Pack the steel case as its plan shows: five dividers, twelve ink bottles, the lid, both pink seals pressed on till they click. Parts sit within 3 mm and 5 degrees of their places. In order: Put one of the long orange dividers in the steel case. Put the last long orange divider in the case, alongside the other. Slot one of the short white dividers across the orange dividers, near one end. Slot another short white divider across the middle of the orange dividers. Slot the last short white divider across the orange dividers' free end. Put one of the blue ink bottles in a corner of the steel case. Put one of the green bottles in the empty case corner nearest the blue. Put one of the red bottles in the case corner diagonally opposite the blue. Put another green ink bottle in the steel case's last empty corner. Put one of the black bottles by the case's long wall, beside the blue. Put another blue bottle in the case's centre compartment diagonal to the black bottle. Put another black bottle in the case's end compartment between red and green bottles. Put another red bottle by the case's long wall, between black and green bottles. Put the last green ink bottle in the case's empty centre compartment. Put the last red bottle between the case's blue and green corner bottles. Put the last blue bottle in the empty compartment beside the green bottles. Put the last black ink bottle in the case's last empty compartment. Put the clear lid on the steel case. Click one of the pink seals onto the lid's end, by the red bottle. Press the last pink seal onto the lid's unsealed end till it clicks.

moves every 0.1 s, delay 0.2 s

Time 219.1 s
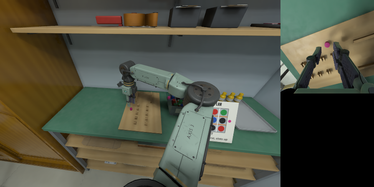C536 R484614375500600500545500589030e553555316

R500518500
R500515500
R500510500
hold
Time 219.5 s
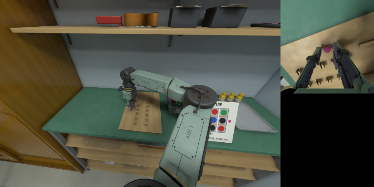C536 R484622375500600500545500589030e553559317

hold
R500499500500500500470
hold
R500500500
hold
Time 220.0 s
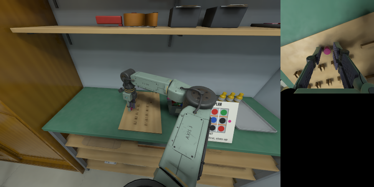C536 R484624375500600500545500589028e554560317

hold
hold
hold
hold
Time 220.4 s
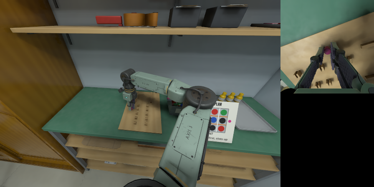C536 R484624375500600500545500589016e554560317

hold
hold
R501486500
R503471500500501500500
